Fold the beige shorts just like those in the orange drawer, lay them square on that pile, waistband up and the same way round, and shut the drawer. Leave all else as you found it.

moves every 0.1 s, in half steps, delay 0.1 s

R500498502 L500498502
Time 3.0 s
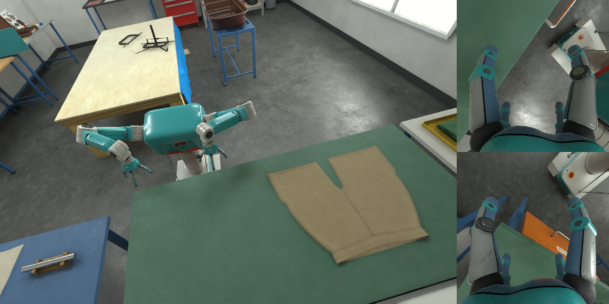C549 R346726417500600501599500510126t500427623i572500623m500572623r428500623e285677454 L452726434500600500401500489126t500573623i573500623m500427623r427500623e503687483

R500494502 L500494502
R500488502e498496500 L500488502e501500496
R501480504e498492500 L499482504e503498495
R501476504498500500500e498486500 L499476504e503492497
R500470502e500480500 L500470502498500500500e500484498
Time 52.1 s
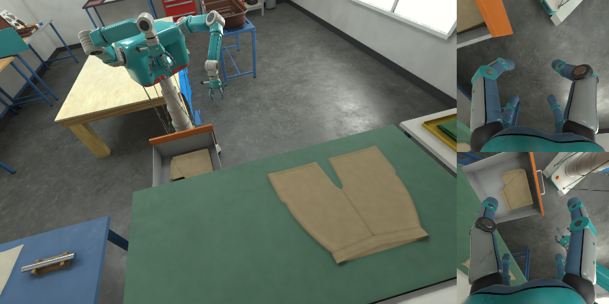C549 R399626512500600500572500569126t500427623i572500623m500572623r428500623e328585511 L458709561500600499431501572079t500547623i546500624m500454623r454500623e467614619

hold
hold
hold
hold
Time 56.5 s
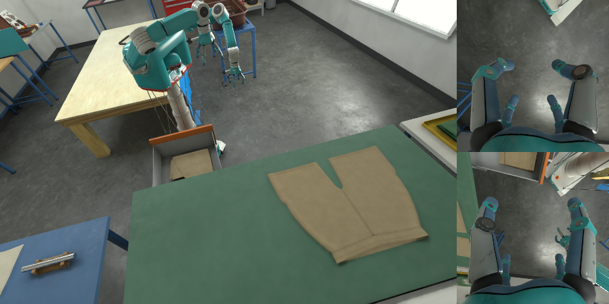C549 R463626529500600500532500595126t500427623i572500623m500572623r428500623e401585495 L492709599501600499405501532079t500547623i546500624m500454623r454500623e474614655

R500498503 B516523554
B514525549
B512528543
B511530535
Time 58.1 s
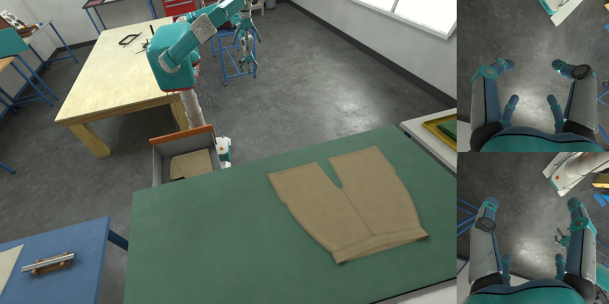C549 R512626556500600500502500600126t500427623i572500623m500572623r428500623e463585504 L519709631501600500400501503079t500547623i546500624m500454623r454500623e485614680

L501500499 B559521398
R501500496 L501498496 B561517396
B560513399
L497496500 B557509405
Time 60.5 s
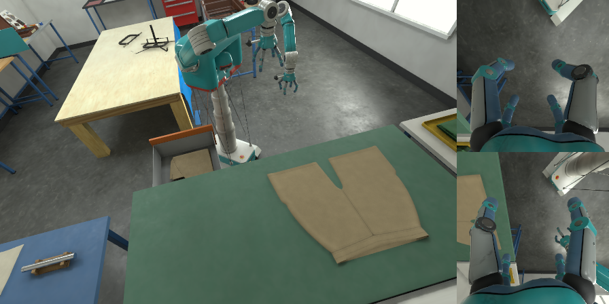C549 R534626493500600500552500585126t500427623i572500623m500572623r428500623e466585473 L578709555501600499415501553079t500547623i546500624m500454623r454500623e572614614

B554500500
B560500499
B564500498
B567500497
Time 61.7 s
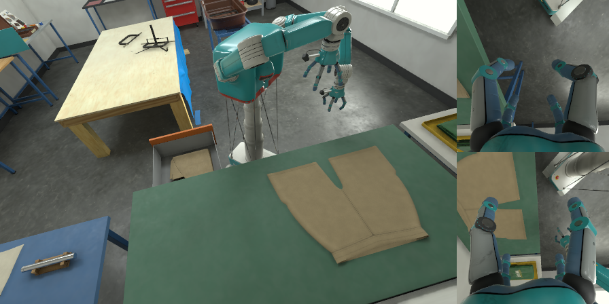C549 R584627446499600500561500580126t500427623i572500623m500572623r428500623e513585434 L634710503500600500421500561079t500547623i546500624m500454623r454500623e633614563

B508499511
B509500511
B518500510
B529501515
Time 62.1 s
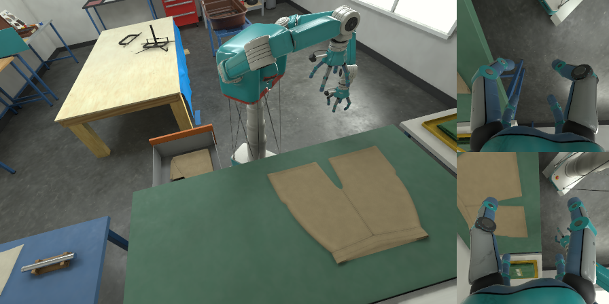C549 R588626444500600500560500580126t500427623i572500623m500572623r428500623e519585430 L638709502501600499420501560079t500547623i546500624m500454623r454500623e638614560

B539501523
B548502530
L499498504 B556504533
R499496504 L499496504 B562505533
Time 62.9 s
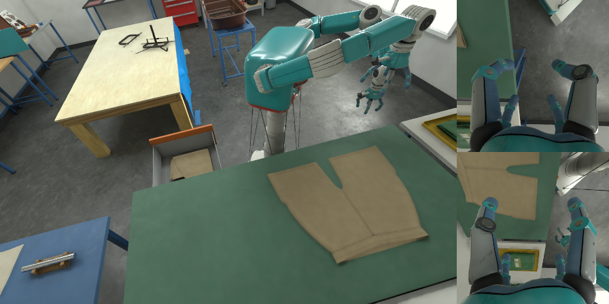C549 R639627428500600500548500588126t500427623i572500623m500572623r428500623e571585406 L680709493500600500412501548079t500547623i546500624m500454623r454500623e671614551

R493496501 L496496500 B560508506
B552508500
R494494504 B544508494
B535509489
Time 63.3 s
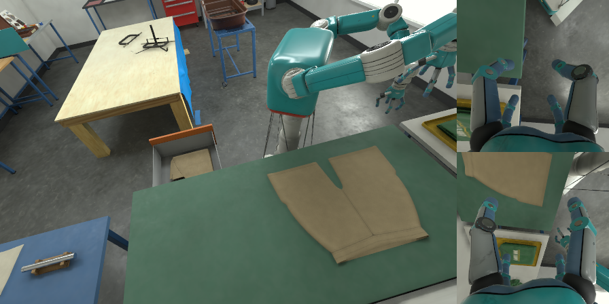C549 R669627423499600500540500591126t500427623i572500623m500572623r428500623e603585395 L704710490500600500409500541079t500547623i546500624m500454623r454500623e690614548

B524509485
B512509481
hold
hold
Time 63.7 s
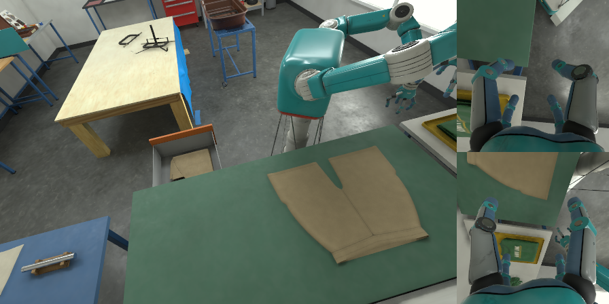C549 R679627419499600500540500592126t500427623i572500623m500572623r428500623e613585391 L714710487500600500409500541079t500547623i546500624m500454623r454500623e700614545

hold
hold
hold
hold
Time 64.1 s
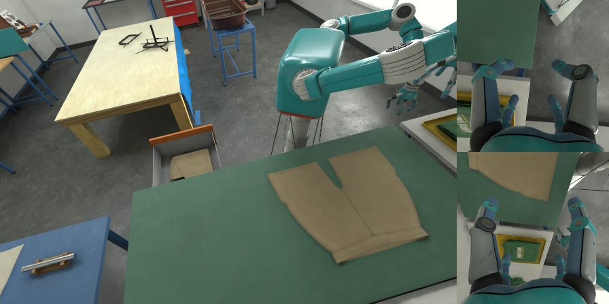C549 R678627418499600500542500591126t500427623i572500623m500572623r428500623e611585391 L714709485500600500409501542079t500547623i546500624m500454623r454500623e701614543

hold
hold
hold
B500500500
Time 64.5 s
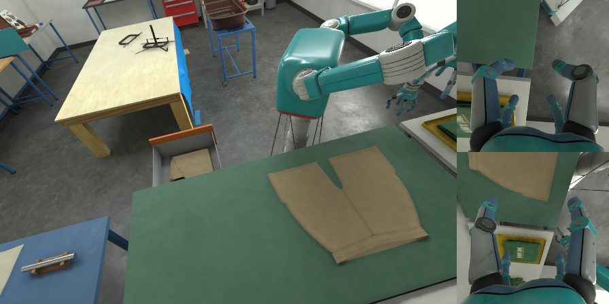C549 R677626418500600500542500591126t500427623i572500623m500572623r428500623e611585390 L713709485501600499409501542079t500547623i546500624m500454623r454500623e701614542

R497498501 L497496501
R497504501e502512496 Le499502502
R497510501e503522495 Le500504504
R497516501e502528496 L497494501e499506506
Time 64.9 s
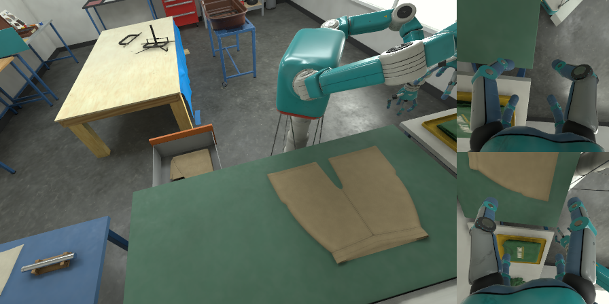C549 R678627417500600500542500591126t500427623i572500623m500572623r428500623e612586390 L714709484500600500409501542079t500547623i546500624m500454623r454500623e701615542

R497522501e504530497 Le499508506
R497528501e504536496 Le499510506
R499530502e504540496 Le498512508
R499534502e504544497 L500496500e498514508
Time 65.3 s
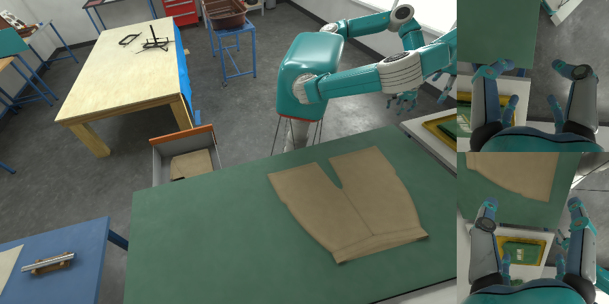C549 R677632418499600500542500591126t500427623i572500623m500572623r428500623e612592389 L713709484500600499409501542079t500547623i546500624m500454623r454500623e701616544

R497538501e504546497 Le497516510
R497538501e503548495 L499496502e497518510
R497538501e503548495 Le497518510
R497540501e504548496 Le497518510
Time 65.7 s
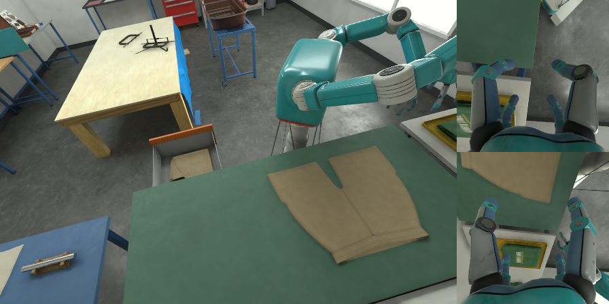C549 R677641418500600500542500591126t500427623i572500623m500572623r428500623e613602388 L714709485500600500409501542079t500547623i546500624m500454623r454500623e700620546

R497540501e504550496 Le497520510
R497536501e504548496 Le497520510
R497534501e504544496 Le498520508
R497530501e504538496 Le497518505
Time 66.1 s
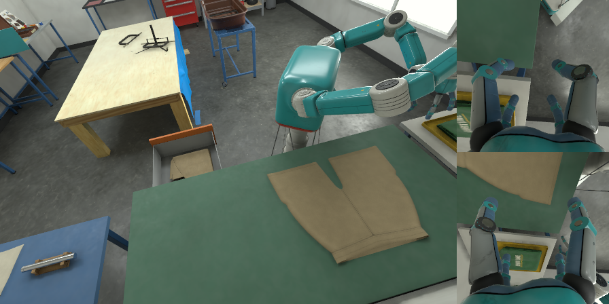C549 R677650418500600500542500591126t500427623i572500623m500572623r428500623e614613387 L714709485500600499409501542079t500547623i546500624m500454623r454500623e699624548

R497526501e504534496 L499498502e498516504
R499520502e504528496 Le498514504
R499514502e504522497 Le499510502
R497508501e504516497 L498500499
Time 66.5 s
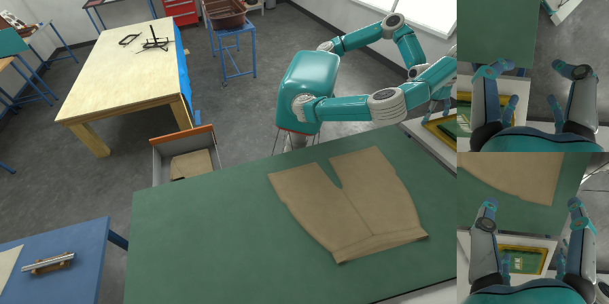C549 R677656418500600500542500591126t500427623i572500623m500572623r428500623e614620386 L714709485500600499409501542079t500547623i546500624m500454623r454500623e699627549

Re502512496
hold
L499496502
hold
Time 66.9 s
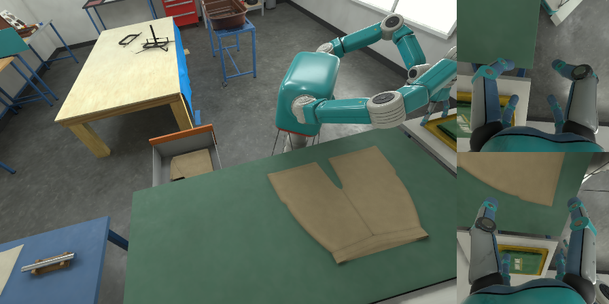C549 R677658417500600500542500591126t500427623i572500623m500572623r428500623e615622386 L713709484500600499409500542079t500547623i546500624m500454623r454500623e699628549

hold
hold
Lt500502501i506500500m500497500r495500500
Lt500510503i520500499m500489502r480500500
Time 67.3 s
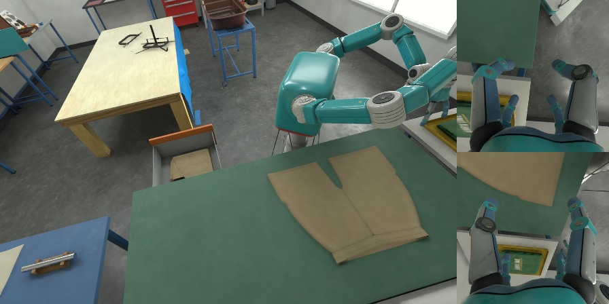C549 R677658417500600500542500591126t500427623i572500623m500572623r428500623e615622386 L714709485500600499409501542079t500547623i546500624m500454623r454500623e699628550

Lt500517502i536500494m500480501r470500497
Lt500521500i535500491m500477500r459500487
R499498502 Lt500516498i527500490m500483498r468500486
Li517500490r481500489
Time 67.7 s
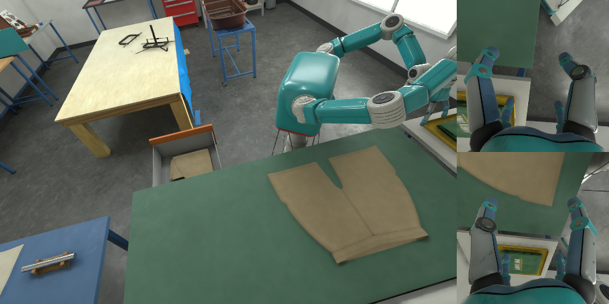C549 R677658417500600500542500591126t500427623i572500623m500572623r428500623e615622386 L714709485500600499409501542113t500563625i576500620m500436625r425500621e699628550

Lt500504499r490500493
Li508500494
Li505500496
Ri503500499r497500499
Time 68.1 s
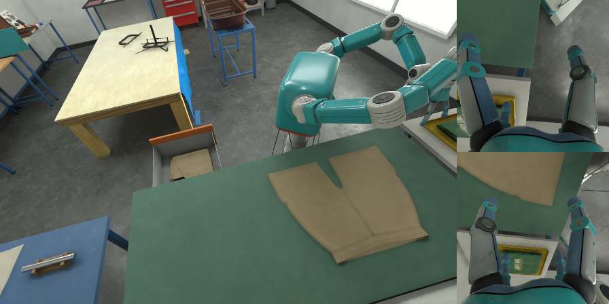C549 R677658418500600500542500591126t500427623i572500623m500572623r428500623e615622386 L714709485500600499409500542126t500573623i593500611m500428623r405500609e699628550

Ri510500495r490500495
Ri512500494r488500494
Ri518500489r482500489
Ri516500489r484500489
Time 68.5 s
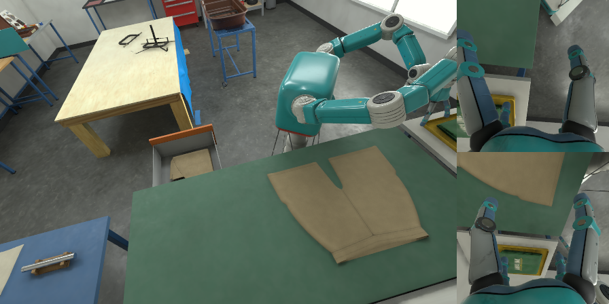C549 R677658418500600500542500591126t500427623i582500619m500572623r418500619e615622386 L714709485500600499409500542126t500573623i596500609m500427623r404500609e699628550

Ri511500492r489500492
Ri506500495r494500495
hold
Ri501500499r499500499
Le508514506
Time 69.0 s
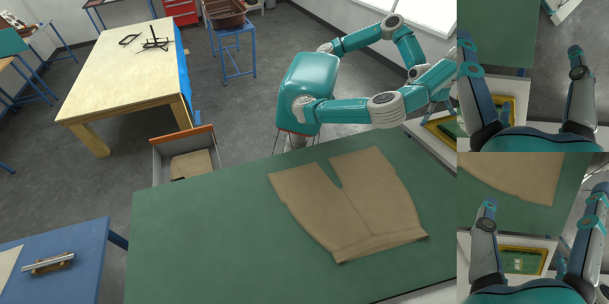C549 R677658418500600500542500591126t500427623i595500609m500572623r405500609e615622386 L714709485500600499409500542126t500573623i596500608m500427623r404500609e699628550

Ri502500498r498500498 Le516532513
Le521542517
Le519542516
Le517542515
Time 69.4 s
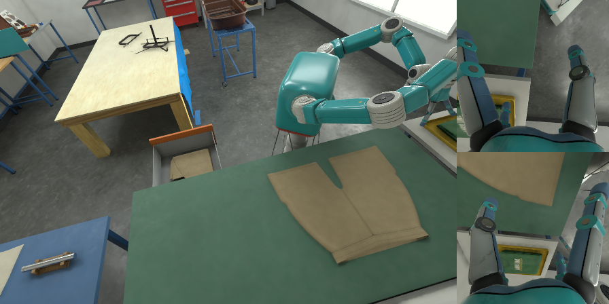C549 R677658418500600500542500591126t500427623i595500610m500572623r405500610e615622386 L714709485500600500409500542126t500573623i596500608m500427623r404500609e701633552

R496498500t500503500m500498500 L496498500t500497500m500502500e516546513
R494508486500488500500t500511500m500489500 L491500491500496500500t500489500m500511500e509532500
R492522467500472500500t500512500m500488500 L483500480500490500500t500489500m500512500e502516483
R489530454500464500500t500511500m500489500 L478500473500486500500t500490499m500511499e497504474
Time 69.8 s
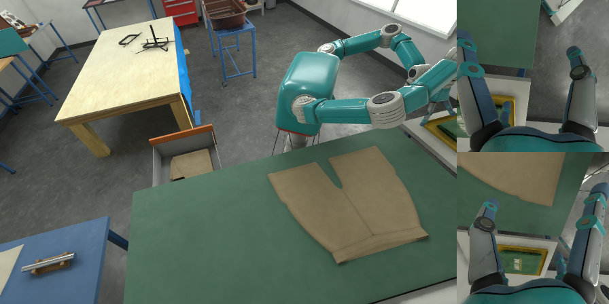C549 R677658417500600500539500592124t500431624i595500610m500569624r405500610e614623385 L713710484500600499409500541124t500569624i596500608m500431624r404500609e704641554

R489530454500462500500t500507499m500490499 L476500472500486500500t500493499m500510499
R490530457500462500500t500506500m500489500 L477502475500486500500t500494500m500511500
R490530457500464500500t500505500m500489500 L477502475500486500500t500495500m500512500
R489532454500464500500t500506500m500488500 L478500473500486500500t500494500m500513500
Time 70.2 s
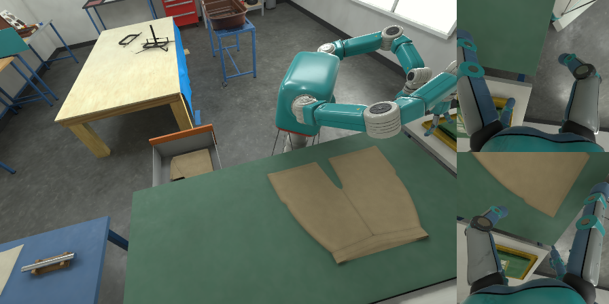C549 R675665407499600500512500599098t500444623i595500610m500555623r405500610e611628379 L709710478500600500405500532098t500557623i596500608m500445623r404500609e704642548

R489530454498462499500t500507500m500489500 L478500473500488500500t500493500m500512500
R488530456498462499500t500507500m500489500 L477502475500488500500t500492500m500511500
R488530456500464500500t500508500m500495500 L477502475500486500500t500492500m500505500
R488530456500464500500t500508500m500495500 L477502475500486500500t500492500m500505500
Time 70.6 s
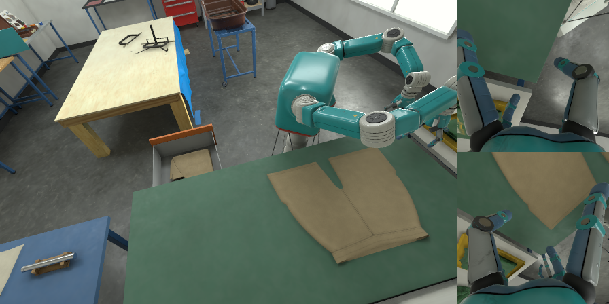C549 R673673397500600500484500599077t500451623i595500610m500542623r405500610e606633374 L704711472500600500403500523077t500549623i596500608m500459623r404500609e702642543

R489530454500462500500t500507500 L478500473500486500500t500492500
R489530454500462500500i501500499m500497500 L478500473500488500500t500499500m500503500
R491530455500464500500t500505500r499500499 L477500475500488500500t500491499i498500502m500515497r502500502
R490530457500464500500m500494499 L477502475500486500500t500496500i501500500m500501500r500500499
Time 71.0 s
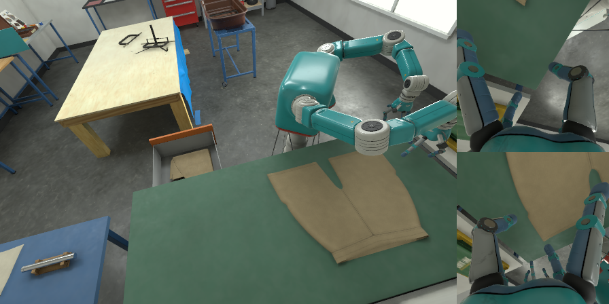C549 R672680387499600500458500591065t500459623i595500610m500538623r405500610e602638370 L700712466500600500401500512064t500541623i596500608m500463623r404500609e700643536

R488530456500462500500t500502500m500499500 L477502475500486500500t500490498i498500502m500510497r501500501
R489530454498462499500t500502500i503500497r498500498 L478502473500486500500t500499500i501500499m500493501r500500499
R488530456499462497500t500501500m500502500 L478500473500486500500t500501500r498500498
R490530457500462500500 L477500475500488500500t500503501
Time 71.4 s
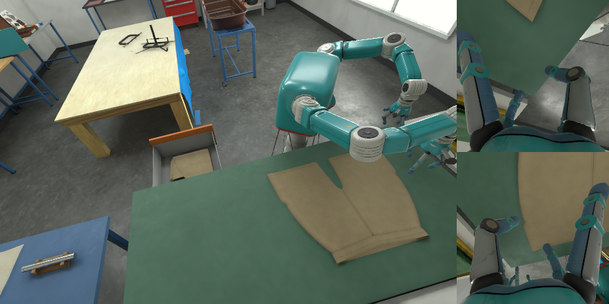C549 R670687377499600500435500576059t500463623i594500610m500535623r406500610e599642368 L695713461500600501400500502049t500533622i594500610m500471621r406500610e698643531

R489530454500464500500r497500497 L477500475500488500500r497500497
R491536455500464500500 L476504472500488500500
R492540453500462500500 L476510472500490500500
R495544453500462500500r498500498 L474514471498492499500
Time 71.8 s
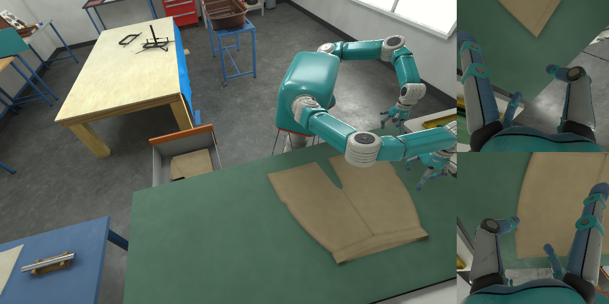C549 R668695368500600500417500555059t500463623i595500610m500536623r406500610e596646366 L691714455500600501400500493059t500536623i595500610m500464623r406500611e695644524

R497546452498462499500 L473516473498492499500
R496548451498462499500 L474518471500492500500
R495548453500464500500 L474518471500494500500
R495550453500464500500 L474518471500494500500
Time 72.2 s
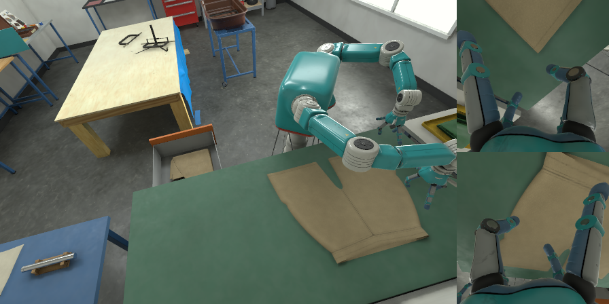C549 R668705357500600500405500530059t500463623i595500610m500536623r406500611e596651365 L686718448500600500401500487059t500536623i595500610m500464623r406500611e691647518

R497548452498462499500 L474518471500494500500
R496548451498462499500 L472518470500494500500
R496548451500462500500 L472518470498494499500
R496548451500462500500 L474518471498492499500
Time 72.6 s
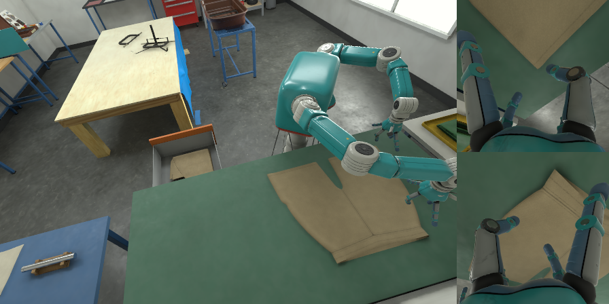C549 R667716347500600500400500503059t500463623i595500610m500536623r406500611e597657365 L680722442500600501402500482059t500536623i595500610m500464623r406500611e686651511

R498546454500464500500 L475518474500494500500
R497532470498476499500 L482512482500496500500
R497510487498490499500
L497496501
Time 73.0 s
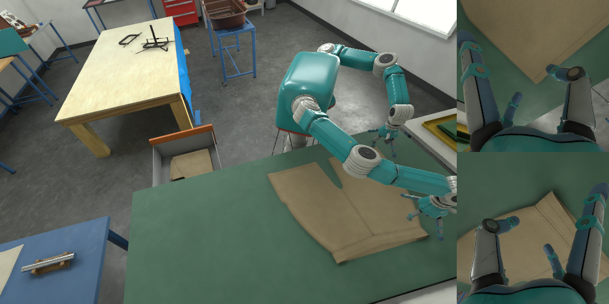C549 R667726337500600500402500479059t500463623i595500610m500536623r406500611e601663366 L676726436500600501402500478059t500536623i595500610m500464623r406500611e681655506

hold
R499498502
hold
hold
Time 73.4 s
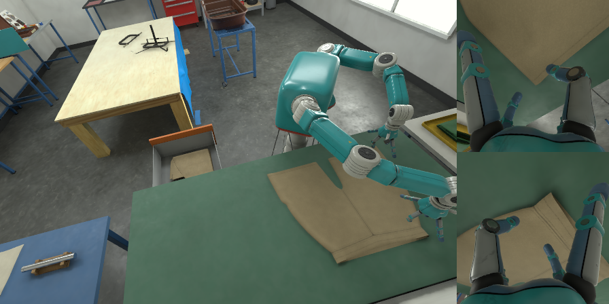C549 R667726337500600500402500478059t500463623i595500610m500536623r406500611e601663366 L676726436500600500403500478059t500536623i595500610m500464623r406500611e681655505

R498494504
hold
hold
hold
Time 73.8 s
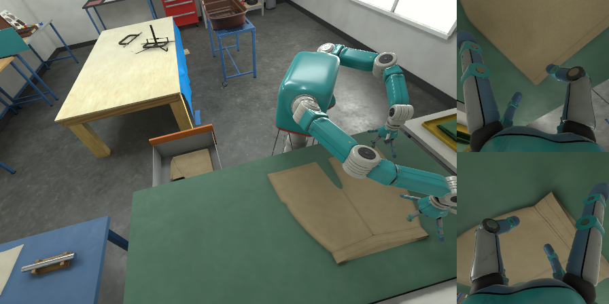C549 R667726337500600500402500478059t500463623i595500610m500536623r406500611e601663366 L676726436500600500403500478059t500536623i595500610m500464623r406500611e681655506

R498498499500516500500 L500500500500516500500
R499500497500532500500 L499504497500532500500
R499502497500538500500 L498504499500538500500
R499504497500538500500 L498504499500538500500
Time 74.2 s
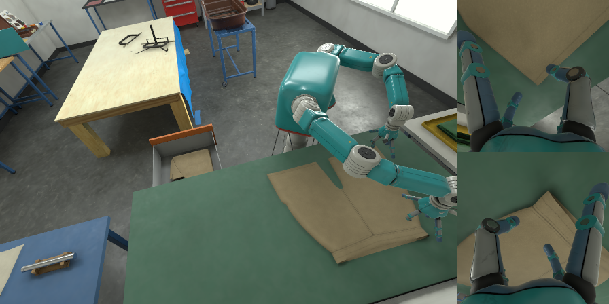C549 R667726337500600500401500489059t500463623i595500610m500536623r406500611e601663366 L676727436500600500401500489059t500536623i595500610m500464623r406500611e681656505

R496504498500538500500 L500504500500538500500
R499502497500538500500 L498504499500538500500
R499500497501538498500 L498504499498538499500
R499500497499538497500 L498504499498538499500
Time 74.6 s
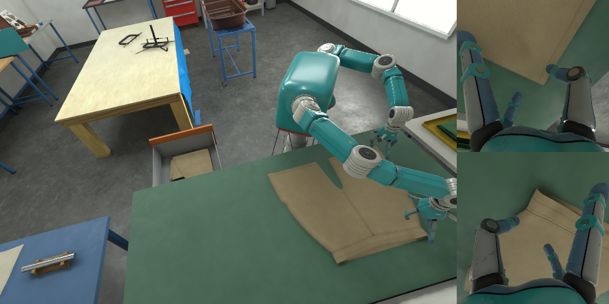C549 R667727336499600500402499517059t500463623i595500610m500536623r406500611e602664366 L676728436500600501401500517059t500536623i595500610m500464623r406500611e681657505

R497502496498538499500 L498504499500538500500
R497502496500538500500 L499504497500538500500
R499502497500538500500 L501504498500538500500
R498502499500538500500 L500504500500538500500
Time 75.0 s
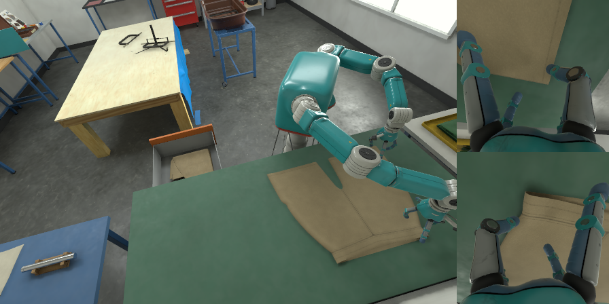C549 R667728335500600500410500545059t500463623i595500610m500536623r406500611e602665366 L676730435500600500410500544059t500536623i595500610m500464623r406500611e681659505

R498502499500538500500 L498504499500538500500
R499502497500538500500 L498504499498538499500
R499502497500538500500 L500504500498538499500
R498502499500536500500 L500504500500538500500
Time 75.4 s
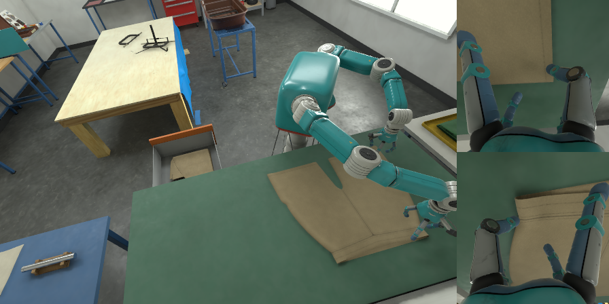C549 R667730335500600500427500568059t500463623i595500610m500536623r406500611e603665367 L676731435500600500427500568059t500536623i595500610m500464623r406500611e681661505

R498502499500536500500 L498504499500538500500
R499502497500538500500 L498504499500538500500
R499502497500538500500 L498504499500538500500
R499502497498538499500 L498504499500538500500
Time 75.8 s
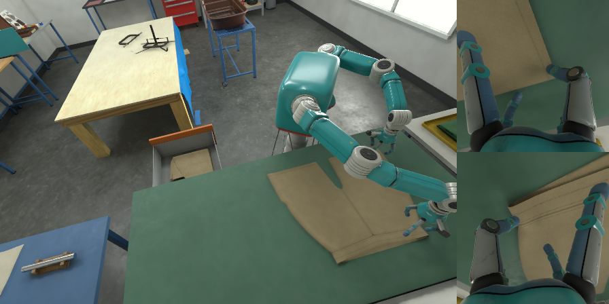C549 R667731334500600500448500586059t500463623i595500610m500536623r406500611e604666367 L676733434500600500449500586059t500536623i595500610m500464623r406500611e681662504

R497502496498538499500 L498504499498538499500e501514498
R497500496500536500500e501498503 L501502498498534499500
R498498499501522498500 L500500500500520500500
L500498500501508498500
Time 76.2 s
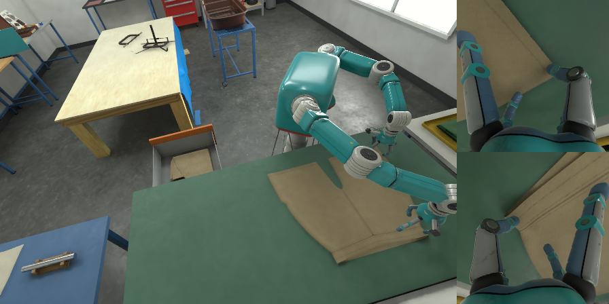C549 R667732333500600500474500597059t500463623i595500610m500536623r406500611e604666367 L676734434500600500474500597059t500536623i595500610m500464623r406500611e680665504

R497498501500500500500 L497498501
hold
L499498502
hold
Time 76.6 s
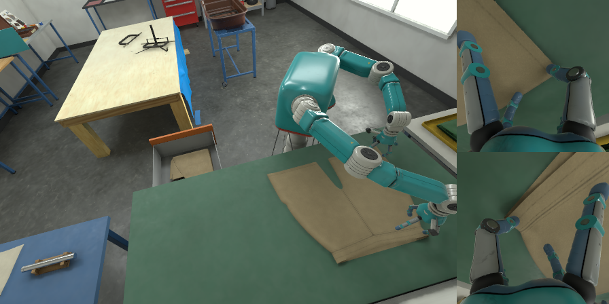C549 R667732333500600500477500597059t500463623i595500610m500536623r406500611e604666367 L676734434500600500478500597059t500536623i595500610m500464623r406500611e680665504

R497508501 L496502500
R499520502 L494508499
R500518500 L496508500
R498508499 L497506501
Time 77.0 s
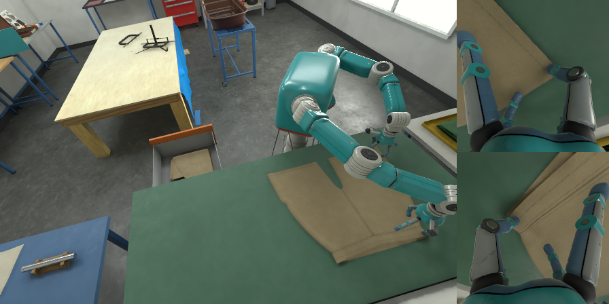C549 R667734334500600500477500597059t500463623i595500610m500536623r406500611e604667367 L676735434500600500478500597059t500536623i595500610m500464623r406500611e680665504

R497504501 L497504501
R497504501 L497504501
R499504502 L497502501
R499504502 L499502502
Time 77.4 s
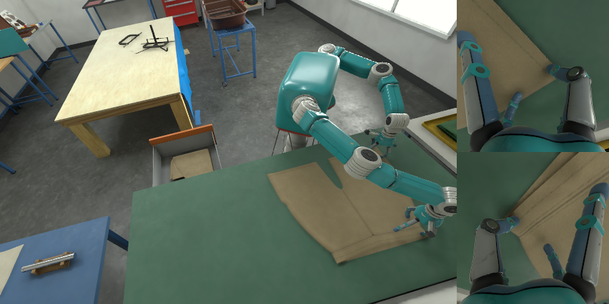C549 R667736333500600500477500597059t500463623i595500610m500536623r406500611e605668367 L676737434500600500478500597059t500536623i595500610m500464623r406500611e679666504

R499504502 L497504501
R497504501 L498504499
R498504499 L498504499
R498504499 L499504502
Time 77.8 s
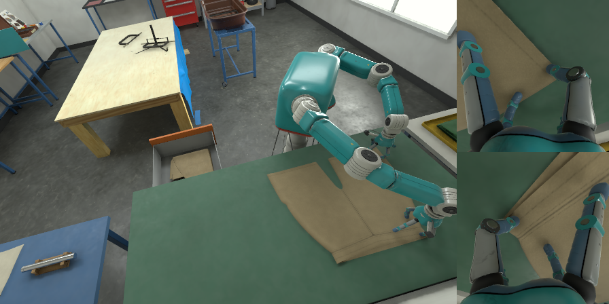C549 R667738333500600500477500597059t500463623i595500610m500536623r406500611e605669368 L676738434500600500478500597059t500536623i595500610m500464623r406500611e679667503

R499504502
R499504502
hold
R500504500 Lm500500501
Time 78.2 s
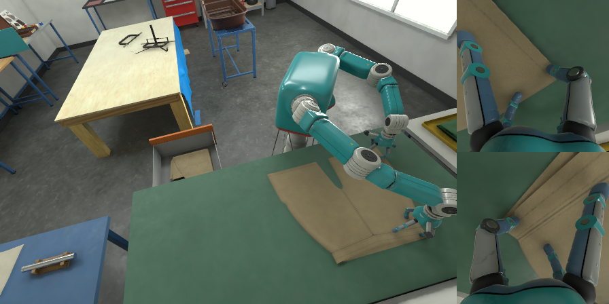C549 R667738333500600500477500597059t500463623i595500610m500536623r406500611e605670368 L676738434501600500478500597059t500536623i595500610m500463623r406500611e679667503

hold
hold
R499504502t500504500i502500498m500496501 Lt500497500m500504500r498500498
R498504504t500505500 L500504500499500502500t500496500m500505500
R497506505m500495500 L499504497
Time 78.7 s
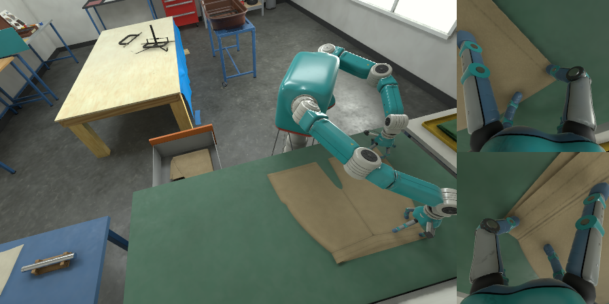C549 R667738333500600500477500597059t500464623i594500610m500536623r406500611e605670368 L676738434501600500478500597059t500536623i595500610m500464623r406500611e679667504

R497506505t500505500m500495500 Lt500496500m500505500
R497504505t500505500m500495500 L499502497501500503500t500496500m500505500r497500497
R496504507t500505500m500495500 Lt500496500m500505500
R496506507t500505500m500495500 L500504500499500502500t500496500m500505500
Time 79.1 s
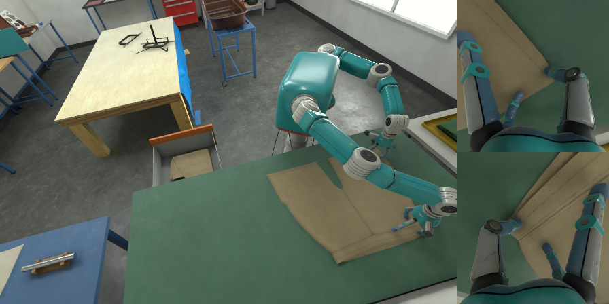C549 R667738334500600500477500597049t500469623i594500610m500532623r406500611e604669367 L676738433499600500478500597051t500531623i595500610m500467623r407500611e679668503

R498506508t500505500m500495500 L500504500499500502500t500496500m500505500
R498506508t500505500m500495500 Lt500496501m500505500
R496506507t500505500m500496500 L501504498t500496501m500506500
R496506507t500505500m500496500 L501504498501500503500t500496501
